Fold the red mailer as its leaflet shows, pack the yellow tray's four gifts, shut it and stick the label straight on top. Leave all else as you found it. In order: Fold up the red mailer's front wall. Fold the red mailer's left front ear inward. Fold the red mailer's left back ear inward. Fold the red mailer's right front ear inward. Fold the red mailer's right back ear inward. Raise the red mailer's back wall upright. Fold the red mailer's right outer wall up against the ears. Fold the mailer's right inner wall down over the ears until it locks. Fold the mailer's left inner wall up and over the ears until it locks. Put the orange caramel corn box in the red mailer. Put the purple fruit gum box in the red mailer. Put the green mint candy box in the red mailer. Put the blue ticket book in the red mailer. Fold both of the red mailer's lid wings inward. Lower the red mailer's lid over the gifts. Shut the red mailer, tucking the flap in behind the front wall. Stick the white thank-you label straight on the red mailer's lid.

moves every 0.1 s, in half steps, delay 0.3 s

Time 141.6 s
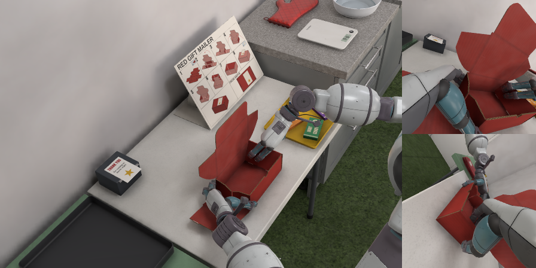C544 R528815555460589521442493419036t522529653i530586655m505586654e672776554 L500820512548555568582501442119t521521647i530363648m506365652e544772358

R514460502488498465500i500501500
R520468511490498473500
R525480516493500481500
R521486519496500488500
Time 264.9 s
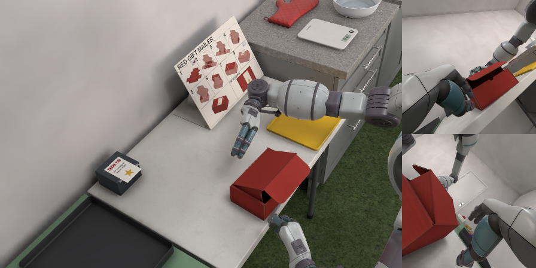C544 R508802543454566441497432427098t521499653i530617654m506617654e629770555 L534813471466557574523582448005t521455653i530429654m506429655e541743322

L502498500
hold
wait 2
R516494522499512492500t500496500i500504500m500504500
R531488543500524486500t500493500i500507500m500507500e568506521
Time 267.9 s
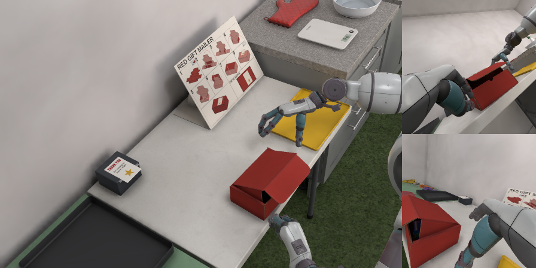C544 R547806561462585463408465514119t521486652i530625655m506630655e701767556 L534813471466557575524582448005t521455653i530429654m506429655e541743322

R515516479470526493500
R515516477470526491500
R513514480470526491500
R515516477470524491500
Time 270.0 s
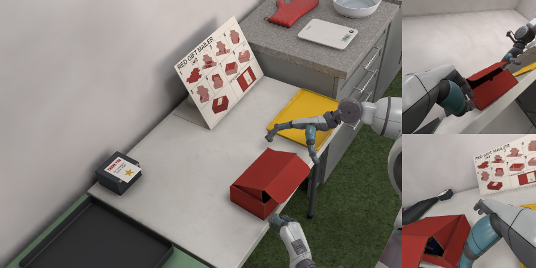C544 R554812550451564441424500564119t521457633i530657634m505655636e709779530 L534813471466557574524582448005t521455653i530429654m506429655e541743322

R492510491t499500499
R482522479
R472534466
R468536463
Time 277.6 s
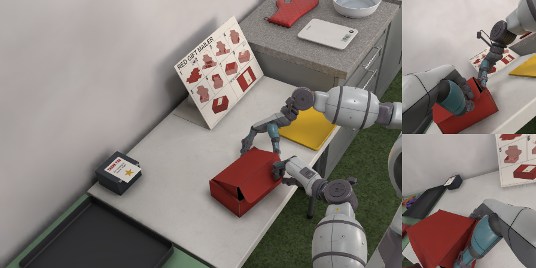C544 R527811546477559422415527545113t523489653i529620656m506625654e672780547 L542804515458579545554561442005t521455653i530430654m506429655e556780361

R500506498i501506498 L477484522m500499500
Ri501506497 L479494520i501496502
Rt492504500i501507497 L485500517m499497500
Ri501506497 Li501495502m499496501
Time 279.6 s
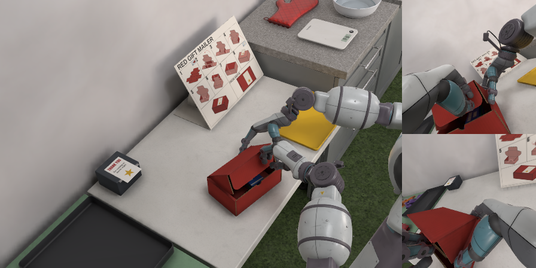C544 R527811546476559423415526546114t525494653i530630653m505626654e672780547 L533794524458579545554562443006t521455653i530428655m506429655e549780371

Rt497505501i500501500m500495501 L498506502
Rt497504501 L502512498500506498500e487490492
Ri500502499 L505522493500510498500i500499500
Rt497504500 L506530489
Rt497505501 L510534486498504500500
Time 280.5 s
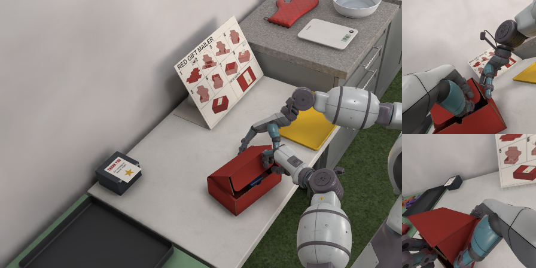C544 R527811546476559423415526546116t525493653i530632652m505626654e672780547 L535799522460579547551562440006t521455653i530427655m506429654e548778367

L506456477e483484481
Rt497506501 L484428486m500501500e465478494
Rt497505501 L458424505e453476510
Ri500501500 L440442520e451478520
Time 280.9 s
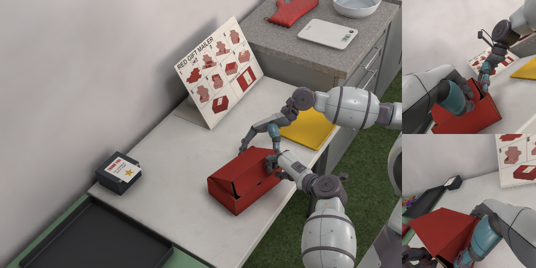C544 R527811546476559423415526546114t525493653i530630652m506625654e672780547 L538801519460579547551562440006t521455653i530428655m506428655e550778363

L431470534e454484530
Rt497506501i500500501 L428490540e461488533
Rt497506501 L439508534e472492529
Rt496505501i500499500 L452514526e483494519
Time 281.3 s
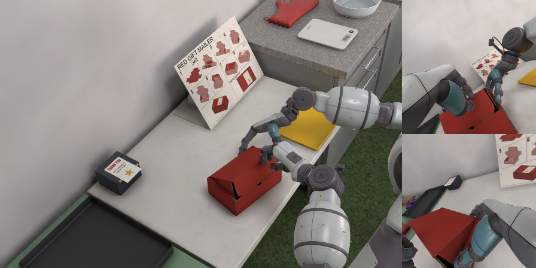C544 R527811546476559423415526546115t525493653i530631652m505625654e672780547 L531787519460579547551562440006t521455653i530428655m506429655e542774364

Rt498501500i500499500 L474528514t503498500
Rt499493499i500490503m501496501 L490534502t504497500
R502502489500498500500i501486505 L505540493t506496500
Ri501484506m501496502 L509542490
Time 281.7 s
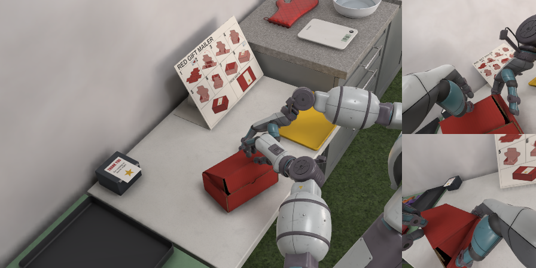C544 R527812547476560424415525547114t522498654i529636651m505629653e672780547 L519787525460579546551561439009t518458653i530428655m506429655e536771370

Ri502482506m501495501 L509542492t508493499
Ri501481505m501495501 L508540497t509491499
Ri501481505 L506538499t510489498e517508495
Ri501481505 L504536501t511487498e514508498
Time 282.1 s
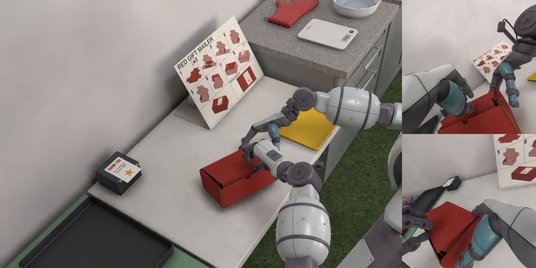C544 R527812547475560424416525548119t521491653i529635651m505628654e673780546 L519793524460580546551561439012t517461654i530428655m506429655e538773368

Ri501482505m501497501 L501530504t511485497e512508500
Ri501481504 L501526506t511484496e514510502
Ri501481504 L499520506t511482496e512508502
Ri501480504m501497500 L497522509t512482495
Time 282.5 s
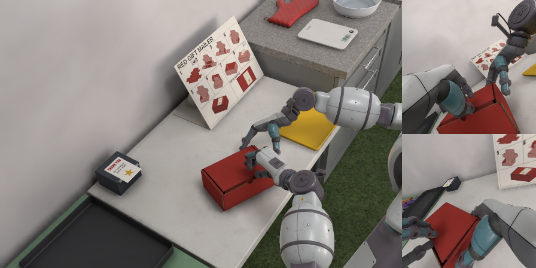C544 R527811547474560425416524548116t521490653i529629653m506625655e673780546 L521800522460580546551561439014t518463655i530428655m506429655e541773365

hold
Ri501479504m501497500 Lt512486496
hold
Ri501478504 L494512513
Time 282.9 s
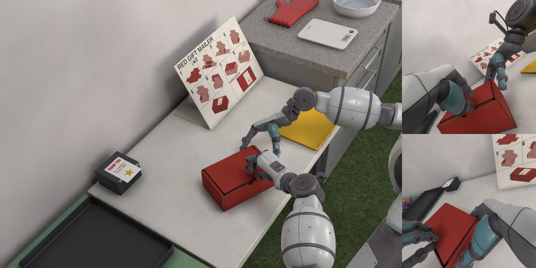C544 R527811547474561425416524549116t521490653i530629654m506625655e673780546 L522802521460580545551560439007t519457653i530428655m506429655e542774365

Ri501477504 Lt512488497
hold
Ri501476504 Lt513489497
R502504488i501475505 L497510509
R501502494 L502508500
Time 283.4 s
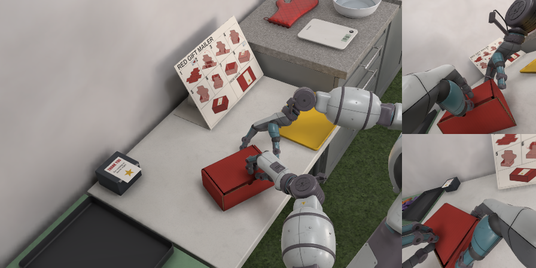C544 R526811548473561425416524549116t521490653i530628654m506625654e673780546 L522803521461580545551560439005t520454653i530428655m506429655e542774365

R502490500i501475505 L508502485t512493497i500498499m500498499
R505472507i502476504m501499500 L510492464507498503500t510499498i500494500m500494500
R504454512500490500500i502481503m500502500 L497484442509496507500t506503498i500493500m500492500e514480439
R500450512509484503500i502490501 L473482421511496508500t502504499e505464420
R493456509517478505500i500507499m499502500 L451486411510496509500t495508501e500452411
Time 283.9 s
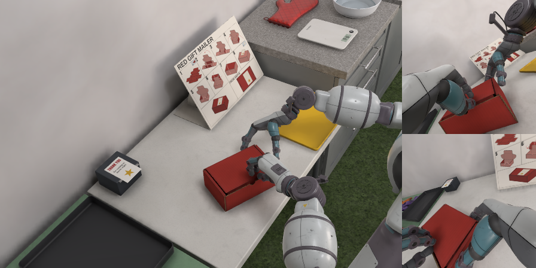C544 R527810549475560424416525548108t521490653i530614657m507623655e673780548 L523802517460579546551561439006t529453652i530426654m506426654e544773360

R490468504521474507500i499518497 L436490409510496509500t491508502e498446411
R486468500523472506500t500505501i499515497m499497500 L428488417510496509500t491506502e495446422
R488472498525470506500t500509501i499505498m500494500 L419490426508496509500e494450436
R487474496525470506500t500511501i499496499m500491500 L409492442508496509500e491458455
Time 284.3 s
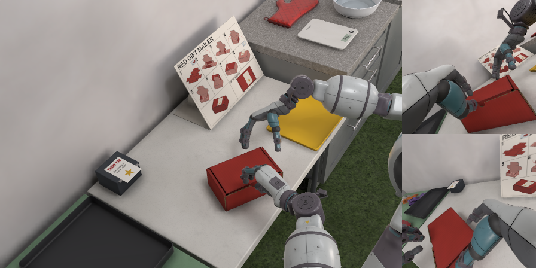C544 R527802551481565427411520541106t521490653i531609658m506625655e671777553 L516799503455575549550567444017t529458652i530421655m506421654e544767348

R485474494526472508500t500511500i500492499m500490500 L399490456510496509500e487466472
R484478490524472508500t500509499i500491499m500489499 L395494467510494509500e488478486
R486482488523472506500t500509500i500491500m500489500 L393498477508494509500e488490498
R486478486525472506500t500509500i500491500m500489500 L393496493508494509500e488504516
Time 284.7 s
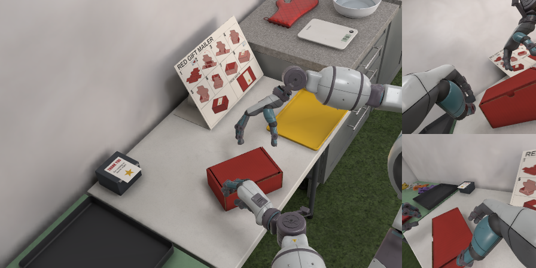C544 R524796551492577437403510524095t521501654i530616655m506617655e665772559 L499796490450568553546573450021t522463653i530421655m506420654e542757335

R483480483526472508500t500510500i500490500m500489500 L395500515508496509500e488520536
R482484475526472508500t500509500i500489500m500489500 L400504533510496509500e487534555
R479486471523472506500t500509500i500489500m500489500 L402506546510496509500e485540569
R478488467525472506500t500509500i500489500m500489500 L404506554508494509500e483540580
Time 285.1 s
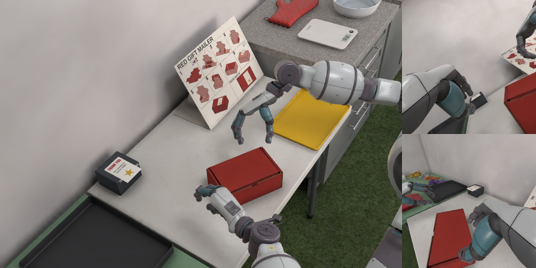C544 R522793549499587450400502506071t521512654i530604655m506603655e659768564 L477795487444562555544578456021t522463653i530421655m506420654e539754334

R478488465526472508500t500509500i500489500m500489500 L404504558508494509500e480536586
R480494463526472508500t500510500i500494500m500495500 L408508556508496509500e476532587
R480494463523472506500t500499500i500499500m500499500 L408510556508496509500e472526590
R480492463523472506500t501507498i500493498m500496499 L410514559508496509500e469518596
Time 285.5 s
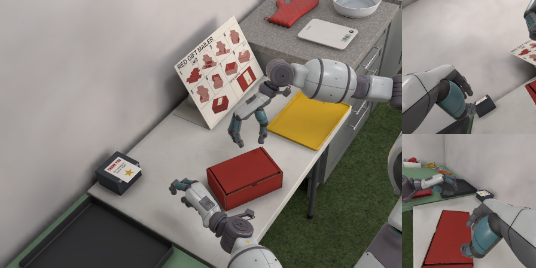C544 R518790544503594467401498486045t521524654i530590655m506589654e652765567 L457796496439555557540583462021t522463653i530421655m506420654e537761347

R480492463524472508500t500501500i500498500m500499500 L418522566507496507500e466512603
R480494465526472508500t500502500 L430536570
R482496464525472506500t501511498i500494499m500497499 L445548570
R483490470519478507500t500501500i500501500m500499500 L454544562
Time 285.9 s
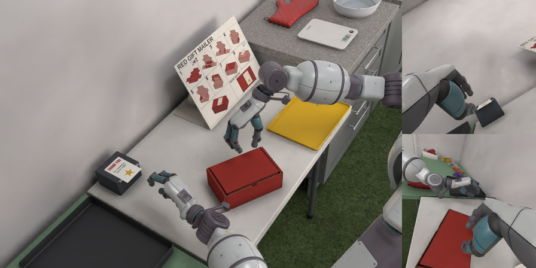C544 R514789537503599484406497467032t522530653i530582654m506583654e644763568 L438798508435548558536588468021t522463653i530421655m506420654e531766365

R491494481511488504500t500500501i500502500 L458536552
Rt499496501m500502501 L462528541
L465516532
L475512520
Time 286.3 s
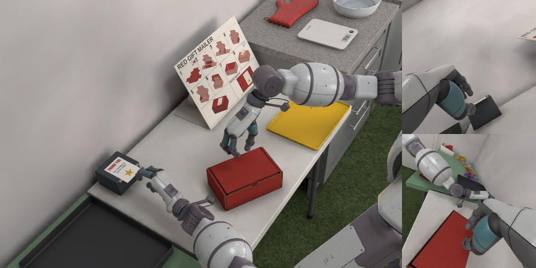C544 R510788532500600500413500451026t522535653i530581654m506582654e637761568 L427806521434547559535588469021t522463653i530421655m506420654e525767385

L485506509
R500502500
hold
hold
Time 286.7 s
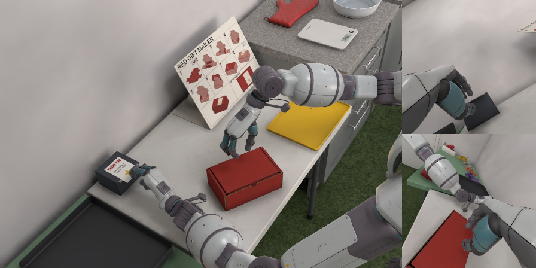C544 R510788531500600500413500451030t521533653i530583654m506583655e637761568 L420809527434547558535588469021t522463653i530421655m506420654e521765397

L491502510
L481504517
L475502522
L479502518500498500500
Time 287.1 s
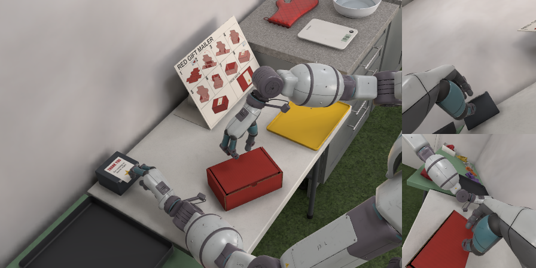C544 R510788531500600500413500451030t521533653i530583654m506583655e637761568 L420810527434547558536588469021t522463653i530421655m506420654e521765398

L482500513
L485502509
L491500506
hold
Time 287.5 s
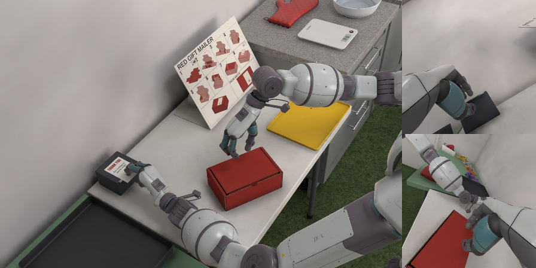C544 R510788532500600500413500451030t521533653i530583654m506583655e637761568 L415810530433547558535588469021t522463653i530421655m506420654e519763404

hold
Lt500497500i500504500m500504500
Lt500495500i500506500m500505500
Li500506500m500505500
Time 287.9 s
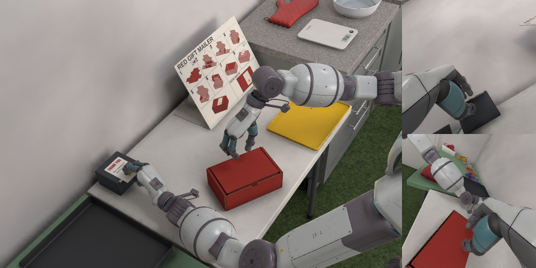C544 R510788531500600500413500451030t521533653i530583654m506583655e637761568 L414810532433547558535588469021t522463653i530421655m506420654e518762407

L500500500t500496500i500506500m500505500
Lt499496500i500506500m500505500
Lt499496500i500506500m500505500
Lt500496500i500501499m500505500
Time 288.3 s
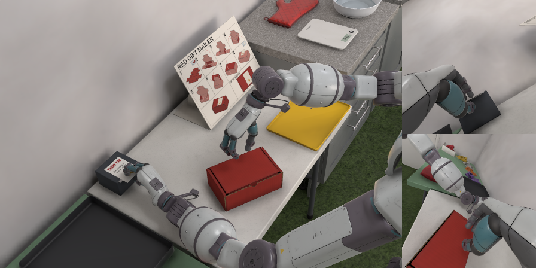C544 R510788531500600500413500451030t521533653i530583654m506583655e637761568 L414810531433547558536588469011t522458653i530427655m506426655e518762407

Lt500496500m500506500
Lt500496500m500500499
Lt500495500
Lt501496499i499502500m501505498
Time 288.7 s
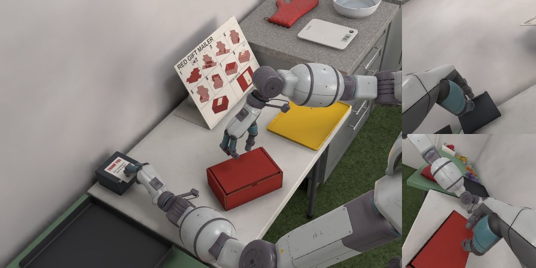C544 R510788531500600500413500451030t521533653i530583654m506583655e637761568 L414810531433547558535588469003t521454653i530430655m505430655e518762407

Lt501491497i499507498m501508498
R511502508 Lt502485494i499511496m501510497
R534506521500502500500 Lt502483493i500511495m500510496
R561510539500506500500 Lt501485494
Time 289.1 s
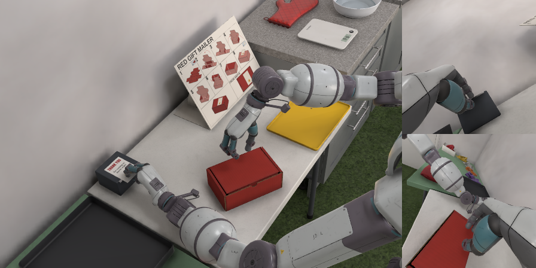C544 R510788531500600500413500451030t521533653i530583654m506583655e637761568 L414810531433547558535588469001t522452653i530431655m506430655e519762407

R583510549500508500500 Li500510496
R592512556498510498500 L504494497
R590512554498508498500 L509472494t501487495
R577510548500508500500 L520444487
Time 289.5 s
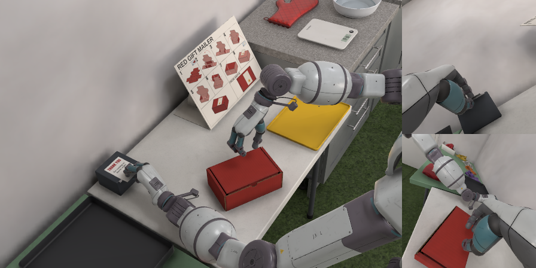C544 R518789536500600500412500453030t521533653i530583654m506583655e644761570 L414809531433546558535589469000t521450652i530432654m505431655e518762407

R563506536502506500500 L533412478
R544502521 L547402476502504500500
R522502511500502498500 L566416481502508500500
L587450486500512500500
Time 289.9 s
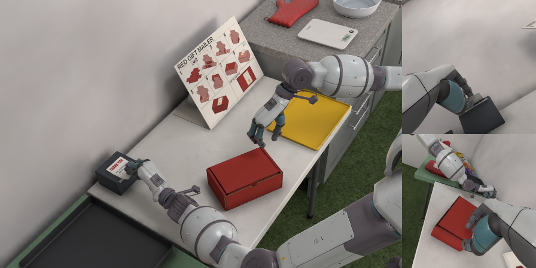C544 R535791546499600500409499458030t521533653i530583654m506583655e665759575 L416802530433547557536588469000t522449652i530433653m505434655e519763401

L602476491500516500500
L613490496500520502500
L615496497502522502500
L615498495502522500500
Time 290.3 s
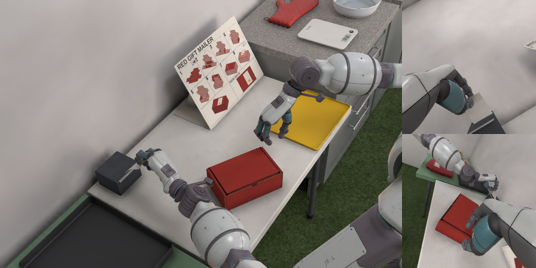C544 R539792548500600500409500459030t521533653i530583654m506583655e671757576 L433787526438548562534588466000t522449652i530433653m505434655e525767382

L615500495502520500500
L615498495500520500500
L615498497500522500500
L615498497500522500500
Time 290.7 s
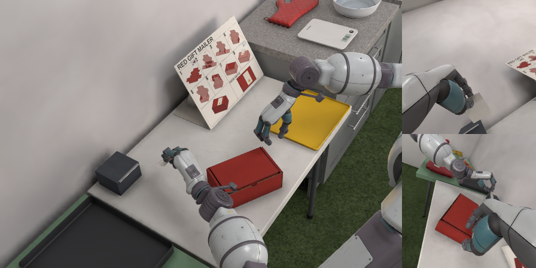C544 R539791548500600500409500459030t521533653i530583654m506583655e671757576 L457786525446547570528588463000t522449652i530433653m505434655e530767370

L615500497500522500500
L615500497502520500500
L615500497502520500500e505488469
L611500498500520498500e503488471
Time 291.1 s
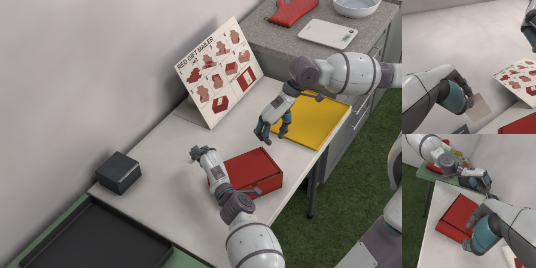C544 R539791548500600500409500459030t521533653i530583654m506583655e671757576 L480785524456547577523588459000t522449652i530433653m505434655e534767361

L603498497500520498500
L591500499500518498500
L573500498500514500500
L549498500500510500500
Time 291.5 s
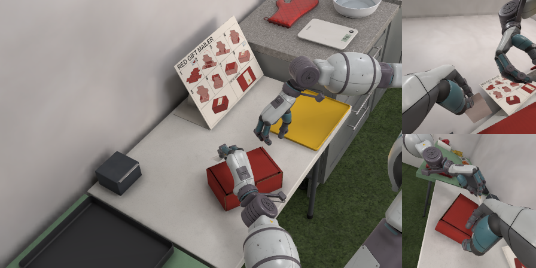C544 R539791548500600500409500459030t521533653i530583654m506583655e671757576 L500784523465547581518588457000t522449652i530433653m505434655e535765356

hold
hold
L498500500
hold
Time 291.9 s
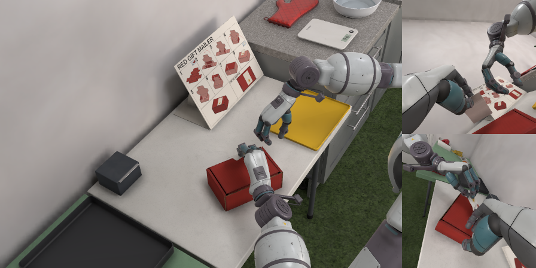C544 R539791548500600500409500459030t521533653i530583654m506583655e671757576 L514784523472547584515588455000t522449652i530433653m505434655e536765353

L500504500
L500520502502496500500
R496502499 L500538502502490500500
R472506488 L503546495
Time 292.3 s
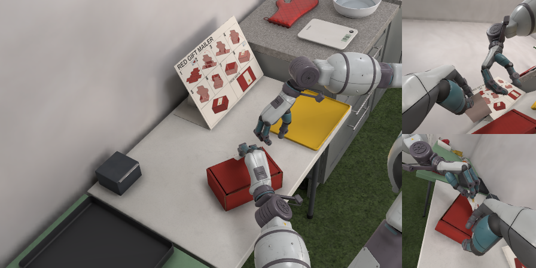C544 R539791548500600500409500459030t521533653i530583654m506583655e671757576 L514784523473547584515588455000t522449652i530433653m505434655e536764353

R443510475 L504540489
R419514463 L505538483t500488496i499510496m501506497
R410520458 L507538481
R412518460 L507534483
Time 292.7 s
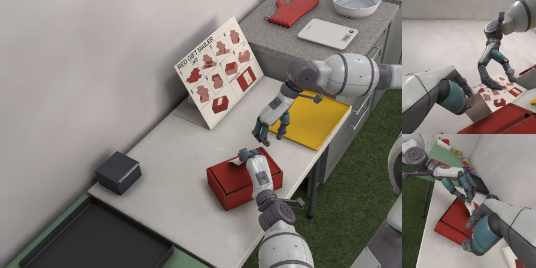C544 R534792546500600500409500459030t521533653i530583654m506583655e665759574 L514791522469546583516589457000t522449652i530433653m505434655e539767354

R421516464500498502500 L506530487
R432516471 L505524493
R441520473 L503518495
R460528480
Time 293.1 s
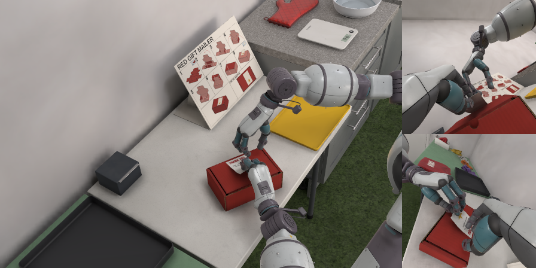C544 R519796539501600500409501459030t521533653i530583654m506583655e652762570 L515798519469546583517589457000t521449652i530433653m506434655e539767353

R480536489
R495536497
R502528498
R502516500
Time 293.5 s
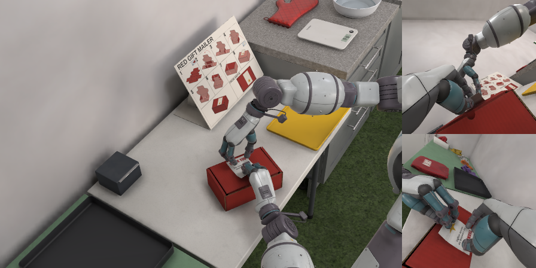C544 R508801535500600500409500458030t521533653i530583654m506583655e640764565 L516801518469547583517589457000t521449652i530433653m506434655e539766353

hold
hold
Lt500491497i500507498m500504498
Ri500501501 L498498500t500497499i500502499m500501499
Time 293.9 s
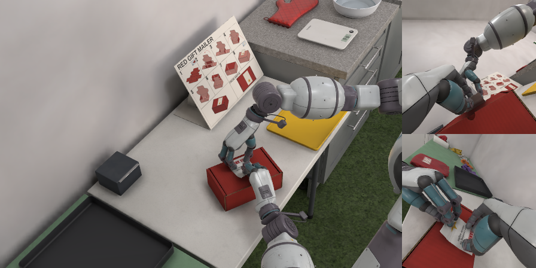C544 R508804534499600499409499458030t521533653i530583654m506583655e640766563 L516801518469547583517588456000t521449652i530433653m506434654e539766353

L498494500t500501500i500499500m500499500
L498492502
L498492502t500501500i500499500m500499500
L500494500i500499500m500498500
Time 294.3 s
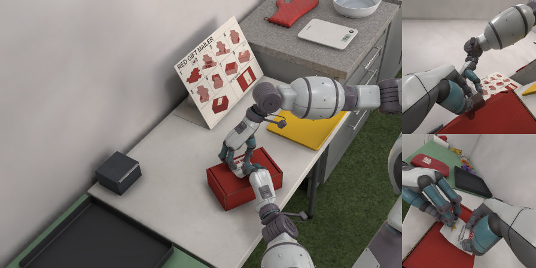C544 R508804534499600499409499458030t521533653i530583654m506583655e640766563 L516800518469547583517588456000t521450652i530432654m506433654e539766353

R502508500 L500494498t500502500i500497500m500497500
Lt500507500i500493500m500492500
Ri500502501 L500496500t500512500i500490501m500489500
Lt500512500
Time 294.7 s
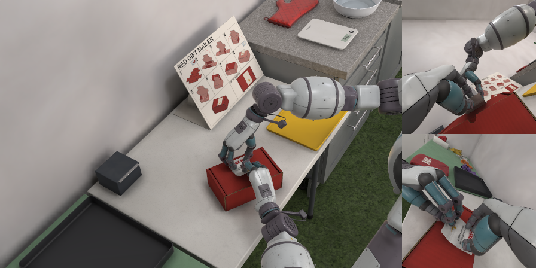C544 R508804534499600499409499458030t521532653i530582655m506583655e641766563 L516799518469547583517588456001t521453653i530431654m506431654e539766352

Lt500509499
Lm500499500
Rt500501500
Ri500503500 Lt500499500
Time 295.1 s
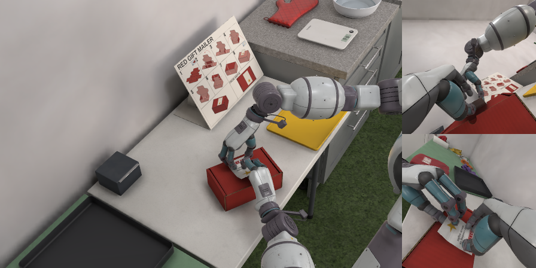C544 R508804534499600499409499458030t521533653i530582655m506583655e641766563 L516799518469547583517588456024t521466653i530422654m506421654e539766352

Lt500497500
Lt500496500
Lt500496500
Lt499496501
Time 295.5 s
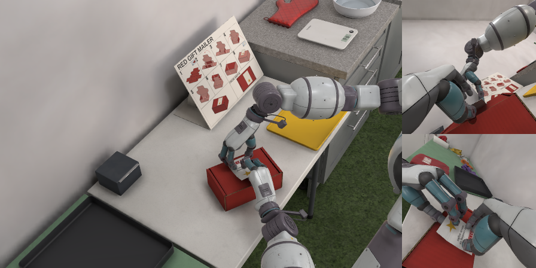C544 R508804534499600499409499458030t521533653i530583655m506583655e641766563 L516799518469547583517589457027t522469653i530421654m506421654e539766352

hold
Rt500500501 Lt500497500
Lt500498500
Rm500499500
